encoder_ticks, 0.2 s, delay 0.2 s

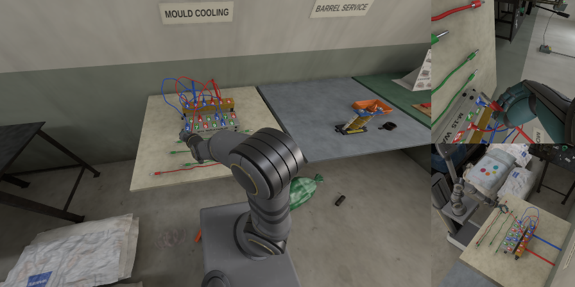R joints -53 11 -23 132 16 -29 -72, 500 196 155, 79 -30 -54, 39 92 7, 8, tips 14 29 104, 20 51 105, 6 49 104. Torso joints 559. Base. Head -9 52. Camera 13 147 675, 62 -9 -78, -15 -99 0
1448,2173,1786,3545,2229,1720,1228,8,14,29,104,20,51,105,6,49,104,559,0,0,2048,1951,2634

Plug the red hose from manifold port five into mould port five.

1395,2224,1739,3557,2379,1550,1003,0,16,46,97,18,42,102,5,42,101,559,0,0,2048,1951,2634
